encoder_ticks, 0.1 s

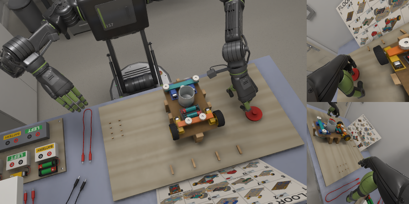R joints 82 51 -43 103 85 -95 13, 479 -227 1071, 0 0 -100, 82 57 0, 96, tips 15 -12 123, 21 106 124, 4 106 125, -13 107 122, -28 104 102. L joints 112 49 -118 77 80 -56 47, 628 362 930, -2 0 -100, -97 -25 2, 29, tips 16 -17 107, 16 -77 108, 7 -44 74, -10 -40 66, -21 -39 60. Torso joints 328. Base. Camera 930 26 1712, -46 2 -89, 26 96 -11
2984,2633,1563,3223,3017,962,2193,96,15,-12,123,21,106,124,4,106,125,-13,107,122,-28,104,102,3318,2608,709,2922,2961,1415,2587,29,16,-17,107,16,-77,108,7,-44,74,-10,-40,66,-21,-39,60,328,0,0,2048

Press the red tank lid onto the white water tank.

2982,2634,1563,3223,3016,964,2192,96,15,-12,123,21,106,124,4,106,125,-12,107,122,-28,104,102,3248,2603,718,2793,3002,1484,2477,29,15,-16,108,16,-77,108,7,-43,74,-10,-40,66,-21,-39,60,329,0,0,2048
